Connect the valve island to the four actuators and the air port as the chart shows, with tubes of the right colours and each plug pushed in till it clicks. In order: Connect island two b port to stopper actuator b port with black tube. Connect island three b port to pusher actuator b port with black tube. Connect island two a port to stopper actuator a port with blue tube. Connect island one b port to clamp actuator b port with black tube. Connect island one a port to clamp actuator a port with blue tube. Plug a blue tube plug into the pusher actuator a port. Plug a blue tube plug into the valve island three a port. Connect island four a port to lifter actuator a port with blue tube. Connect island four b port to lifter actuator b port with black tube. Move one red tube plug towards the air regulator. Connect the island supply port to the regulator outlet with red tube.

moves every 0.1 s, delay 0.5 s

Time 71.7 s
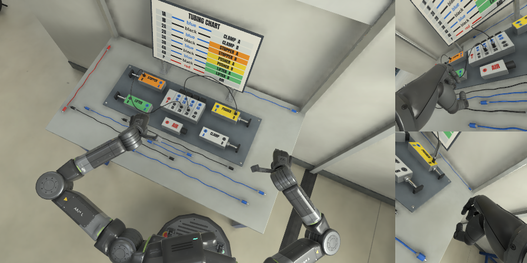C569 R588776318509600498526500596013t517527607i518566608m506544574r490540566l478539559e623765243 L445776359495600507485506401013t517473606i517433608m506456574r490460566l479461559e379732286

hold
hold
hold
R501499499 L501499499
R501500499
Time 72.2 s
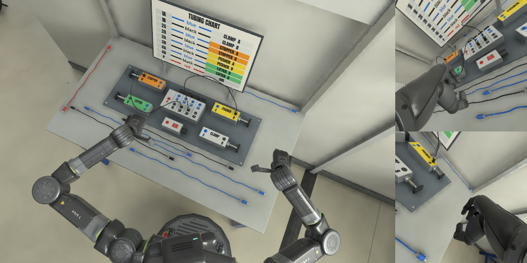C569 R588776318509600498526500596013t517527607i518566608m506544574r490540566l478539559e623765243 L442776357491600503474500404013t517473606i517433608m506456574r490460566l479461559e377732284

L501499499
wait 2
B498503498
B491510493
B481521485
B473531478
B466539473
B463544470
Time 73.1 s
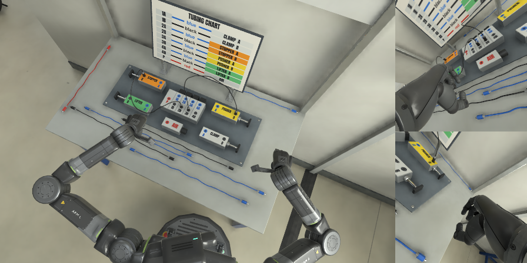C569 R588776318509600498527500596013t517527607i518566608m506544574r490540566l478539559e622765243 L442776357491600503474500404013t517473606i517433608m506456574r490460566l479461559e377732284

R499499500 B463544469
B465541471
B469536474
B477527480
B485517488
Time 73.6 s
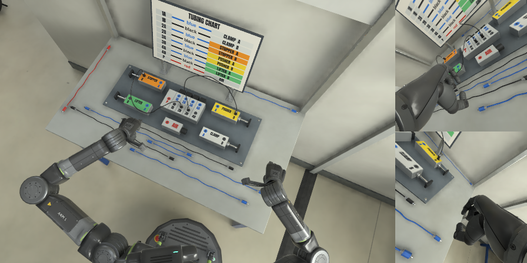C569 R575776299509600497535499594013t517527607i518566608m506544574r490540566l478539559e603765222 L433775351492600504465501406013t517473606i517433608m506456574r490460566l479461559e362733284

hold
hold
hold
hold
hold
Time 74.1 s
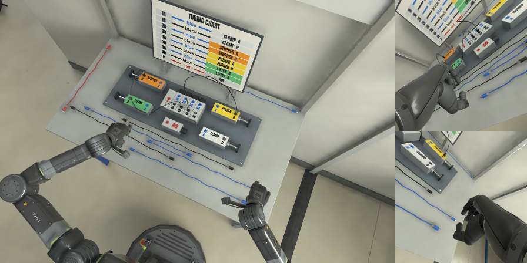C569 R560775283509600497543499590013t517527607i518566608m506544574r490540566l478539559e583765203 L424776346492600504457501410013t517473606i517433608m506456574r490460566l479461559e348732286

hold
hold
hold
hold
hold
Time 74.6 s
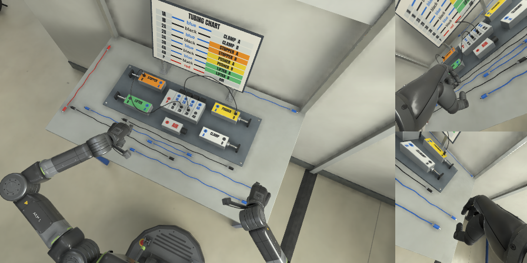C569 R562776283508600496543500590013t517527607i518566608m506544574r490540566l478539559e583765203 L425776347492600504457500410013t517473606i517433608m506456574r490460566l479461559e348732286

hold
hold
hold
hold
hold
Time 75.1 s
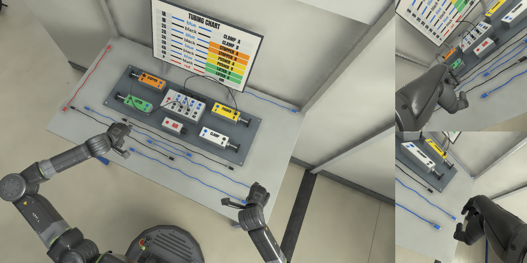C569 R561776283508600496543500590013t517527607i518566608m506544574r490540566l478539559e583765203 L425776347492600504457500410013t517473606i517433608m506456574r490460566l479461559e348732286

R499511498 L499510498
R498524498 L499524498
R498537498 L499538497
R497545497500501500500 L499546497500499500500
R497551497 L499551497
R497550498 L499550497
R499545498 L499545498e505508505
R499538498 L500537499
R500529499 L500528499
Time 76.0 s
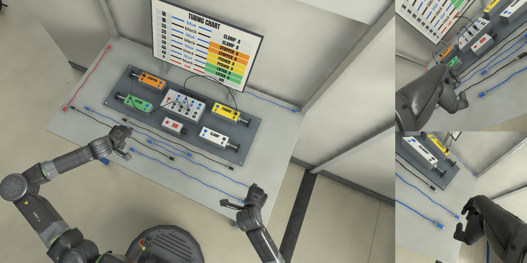C569 R561788283508600496543500590013t517527607i518566608m506544574r490540566l478539559e582772198 L424788346492600504458500409013t517473606i517433608m506456574r490460566l479461559e347736286

R500520499 L500520498
R500512499 L500512499
R500507499 L500507499
hold
Ri499501501
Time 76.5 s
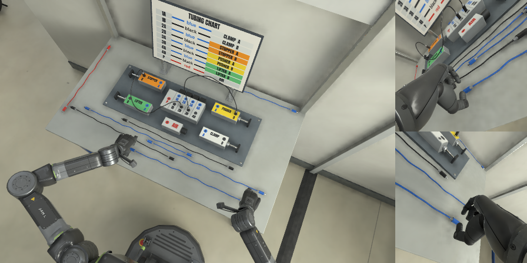C569 R560811282508600496543500590013t517527607i518566608m506544574r490540566l478539559e579780192 L424811346492600504458500409013t517473606i517433608m506456574r490460566l479461559e349741288

Li500500501
hold
hold
Rt500505500i500496501 Lt500495500i500504501
Rt501505500
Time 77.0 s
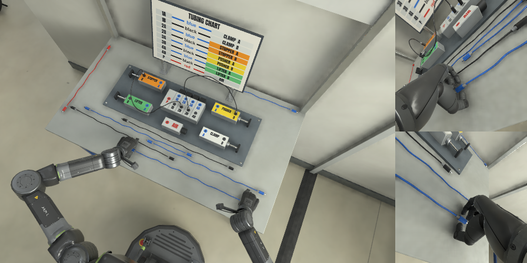C569 R560816282508600497543499590012t517527606i517566607m506544574r490540566l478539559e579781191 L424816346492600504458501409013t517473606i517434607m506456574r490460566l479461559e350742289

Ri501496501 Li500505500
Ri500496501 Li500505500
Rt500501500i500496501 Lt500499500
Rt500502500i500496501 Lt500498500i500504501
Rt500503500 Lt501500500i500499501
Rt500500499i500499499 Lt500500499i500501499m500500499r500500499
Rt500502498i500497498m500500497r500500498l501500498 Lt501498498i501502498m500500497r500500497l500500497
Ri501497498r500500497 Ll501500497
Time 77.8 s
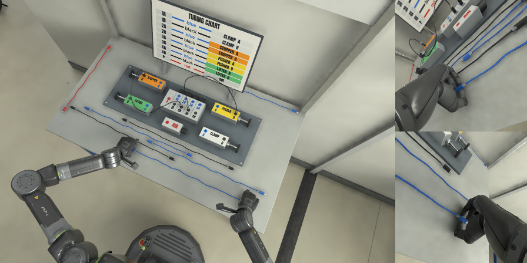C569 R560816283508600497543499590005t518532606i518561607m506544574r490540566l478539559e579781191 L424816346492600504458501409005t517468606i518440607m506456574r490460566l479461559e350742289

Rt501503499m500500497l501500497 Lt500497499i500503500m500500497r500500497
Ri500497500m500500497r500500497 Lm500500497r500500497l501499498
Rm500500497r500500497l500500498 Li500503500m500500497r500500497l500500498
Rt500503499m500500497r500500497l500500498 Li500504499m500500497r500500497l500500498
Rm500500497r500500497l500501498 Lt500497499m500500497l500500498
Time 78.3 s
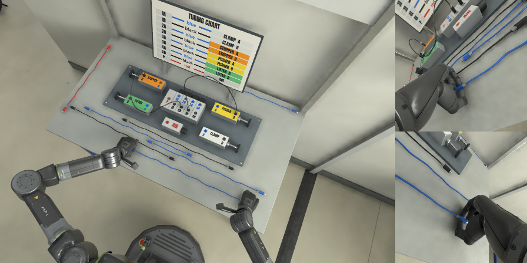C569 R560816283508600497543499590003t517533606i518559607m506544572r490540565l479539558e579781191 L424816346492600504458500409003t518467605i519441606m506456572r490460564l479461558e350742289

R500501499499500500500 Lm500500497r500499498
R499501499495500494500m500500497r500501498l500501498 L499498498
R499501499491500488500 L498496496m500499498l500499499
R499500499489500485500e495499527 L498498495r499499499
R499500499488500484500m500501500r499502499l500501499 L498501496500500501500
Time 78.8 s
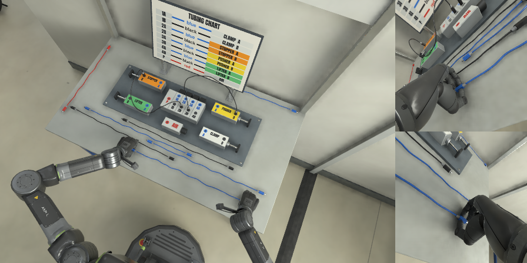C569 R560816282508600497543499590002t518534606i518558607m507544568r490540560l479539555e579781191 L424816346492600504458500409002t517466606i518442607m507456568r490460560l479460554e350742289

R500501499488499484500 L499502497502500507500
R500501499488499484500 L501500498504500514500
R500501499489499484500 L502500498505500518500
R500501499489499484500 L502500498505501519500e522494518
R500501498488499484500 L501500498505501519500
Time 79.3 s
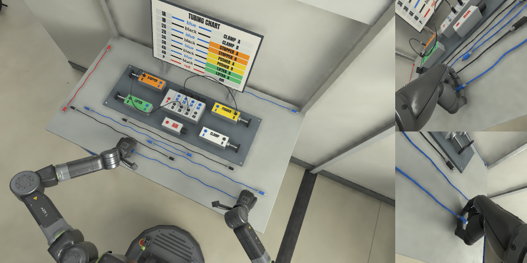C569 R560816282525596486544502590002t518534606i518558607m507544564r491541558l479540552e577781201 L423816344492600504458500409003t517466606i518442607m507455564r490459558l479459553e349743288

R500501498488498484500 L501500499505501520500
R500502499489498484500e492494520 L501500499505501519500
R500502499491499484500e496485521 L501500498505501519500
R501501498494499490500 L500500499505501519500
L501501499505502519500
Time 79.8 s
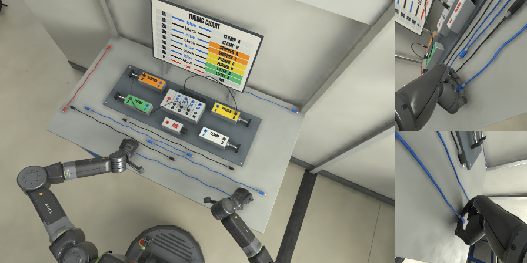C569 R561815282550581469543507590002t518534606i518558607m507545565r490542557l478541552e572781213 L422816344467594511458496409003t517466606i518442607m507455564r490459558l478459553e358741295

R501501498499500499500 L501501498506502519500
R501501498 L501501498507502517500
L500501499505501511500
hold
hold
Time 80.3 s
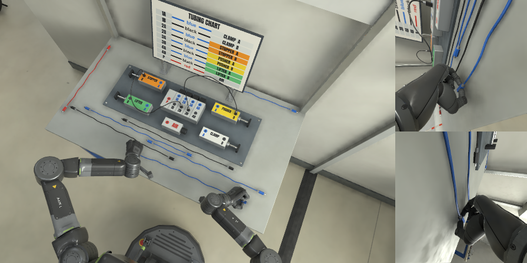C569 R561814282568562461543510590003t518534606i518558607m507545565r490542557l478541552e570777221 L422815345439577520458491410002t517466606i518442607m507455564r490459558l478459553e372740303

Rt501505498i501495499l500500501 L500500499500500501500t501495498i501506498m500500501r500499500
Rt502512494i502489495m500500501r500500501 Lt502488495i502511495
Rt502518490i503484491 Lt503482490i504517490
Rt503520488i504483489m500500499r500500499l501500499 Lt503480488i504518488m500500499r500499499
Ri504482489 Lt503480488l500499499
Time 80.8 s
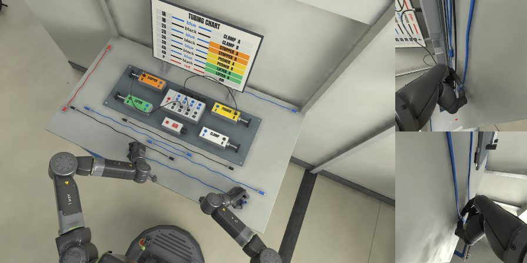C569 R561814282568561461543510590003t518534606i518558607m507545565r490542557l478541552e570777221 L422814345426562527458490410003t517466606i518442607m507455564r490459558l478459553e379741306

Rm500500498r500501498 Lm500500498r500499498
hold
hold
hold
R500497498500501502500 L500497499499500499500
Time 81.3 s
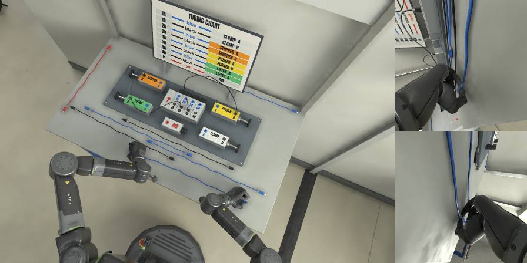C569 R561814282568561461543510590001t518535606i519557607m507545565r490542557l478541552e570777221 L422814345426561527459490410001t518465606i519443607m507455564r490458557l478459552e379741306

R498491499501501505500t502517490i504483490e504494499 L501494498498500497500t502482490i503517490l500500499e497494499
R495483501503500508500t501515491i503485491m500501499l500501499 L503487498497500494500t502484491i503515491
R492477504505499511500t500511494i502490494r500501499 L505481497496500492500t501489494i502511494m500499499r500499499
R488474506505499514500t499507497i501494497m500501498 L505477498493501490500t500493497i501507496
R486473507505498516500m500500499 L506475499491502488500
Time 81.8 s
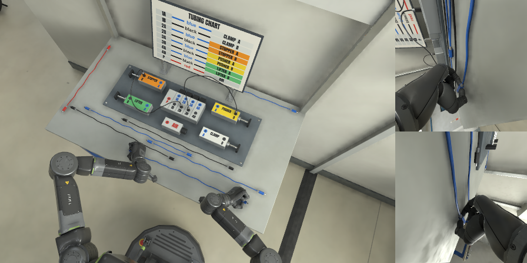C569 R561814282568562461543510590001t518535606i519557607m507545563r490543556l479541551e570777221 L422814345426562527458490410001t518465606i519443607m507455563r490457556l478458551e378741306

R484473509505496517500t500506497 L506473501490504486500
R483473510505496518500m500499501e503491502 L507473502489505486500r500501500
R483473510504496518500e505484503 L507474502488506486500
R483473510504496518500e508477502 L507474503488506486500
R483473510505495518500t500507496i501493496e507478501 L507473503489506486500
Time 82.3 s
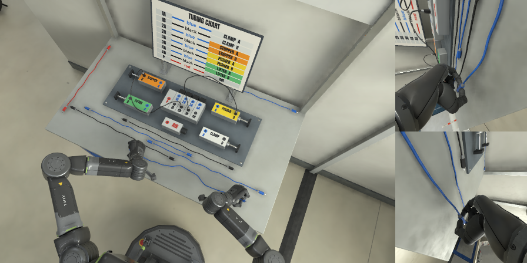C569 R556805284555576465540512591001t518535606i518557608m507546562r490544556l478542550e572773220 L424807344435573522456487411002t518465606i520443608m507454562r490456555l478458550e371736302

R483474510505495518500t500508496i501492496r500499500e504487501 L507474502489506486500
R481476512505496519500t501509495i502491495e500496503 L507475502488506486500
R478480513505496519500 L508476502488506486500
R473485516505495518500t500507497i501493496 L510480503488506486500
R471490517505495518500t500506497 L511485502488505486500
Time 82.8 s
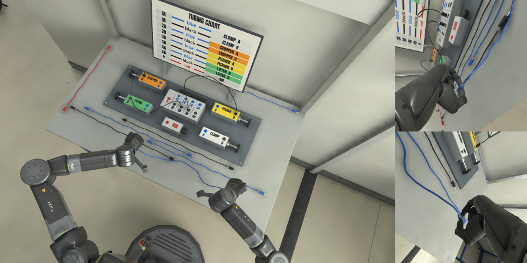C569 R546792290530592476529515595001t518535606i518557608m507545562r490544555l478542550e575765222 L428794345457590510444482419002t517465607i519443608m507454562r490457556l478458550e360732296

R469492518505496518500 L512490502488505486500e502499502
R468493519505496518500t500507496 L514492502489506486500e506500504
R467494519505496518500 L515493503489506486500
R467495519505495519500t500508496i501492496 L515494502488506486500
R468495519506495519500t501509496i502492495 L515495502488506486500
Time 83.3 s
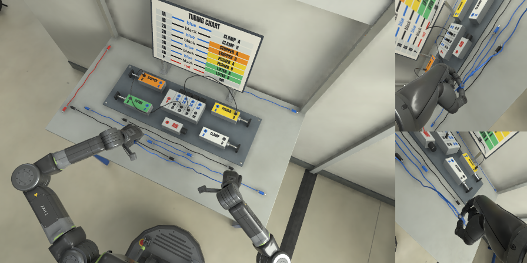C569 R533782298500599485515514598001t518535606i518557608m507545562r490543556l478542550e573765225 L434783346481598493431482430002t517465607i519443608m507454562r490457556l478458550e358732294

R468495519506496518500t501510496i502491495 L515495502489506486500
R468495519505496518500t501511495i502489494 L516494502489505486500
R468495519505496518500t501512494 L515494502489505486500
R468495519505496518500t501513493i503488493 L515495502488506486500
R470495517505496516500t501514493i503487492 L515496503488506487500
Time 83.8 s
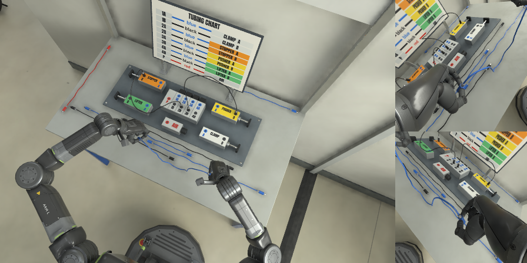C569 R515779309469595492503509600001t518534606i518557607m507545562r490543556l478542550e565771231 L442780347504596473420487441002t517466607i519443608m507454562r490457556l478458550e361734297

R476497513504497513500t501515492i503486491 L515496502489505488500
R483497510503498510500t501513493i503488492 L513496501491504489500
R491498504502499506500t500508496i502492495 L510496500493503491500
R497498500t500506497i502494496 L507497499496503494500
hold
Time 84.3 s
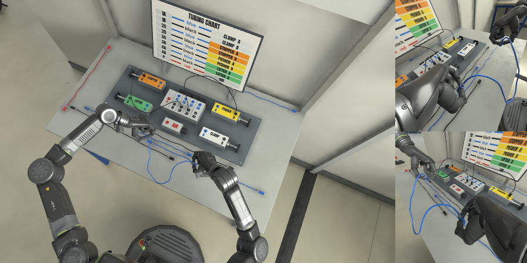C569 R497776320441581496494500600001t518535606i518557608m507545562r490543556l478542550e555779236 L450777348523585452412497452002t517466607i519443608m507454562r490457556l478458550e369740302

L502499499499500500500
Ri500493497
L500499499500500500500
hold
Lt502493497m500501501
